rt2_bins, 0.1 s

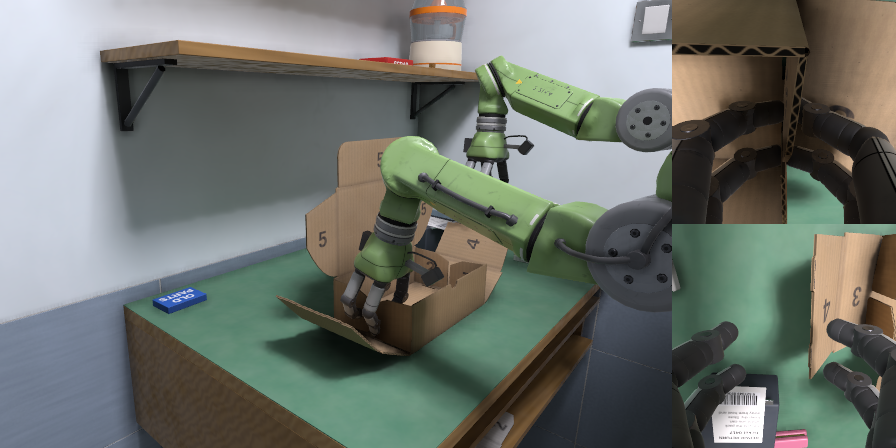R 552 -266 157, -1 7 -100, 1 100 7, 64, tips 18 -41 147, 18 39 147, -18 39 146, -18 -39 147. L 546 124 30, 25 0 -97, 1 100 0, 0, tips 19 8 147, 18 -6 138, -18 -6 138, -18 7 138. Base. Camera 135 671 366, 64 -72 -26, -75 -67 1

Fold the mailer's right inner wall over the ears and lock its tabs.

0 132 117 117 138 128 128 123 128 128 128 128 128 128 128 128 128 128 128 128 128 128 128 128 128 128 255 128 126 126 128 128 128 128 128 128 128 128 128 128 128 128
